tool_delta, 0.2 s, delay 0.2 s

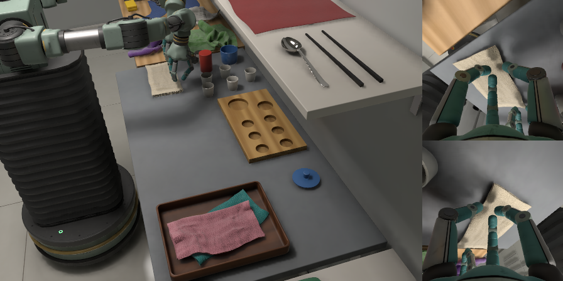R -193 848 1400, -22 97 -6, -94 -22 -25, 19, tips 0 -29 147, 11 6 147, -10 6 147. L -232 846 1558, -22 97 -6, 94 22 25, 19, tips 0 28 147, 10 -6 147, -10 -6 147. Base. Camera 899, -4 65 76, 100 6 0

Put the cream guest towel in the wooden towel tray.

R500494528500500500499t500500500i500500500m500499499 L500511528500500500499t500500500i500500500m500501500 B500500500
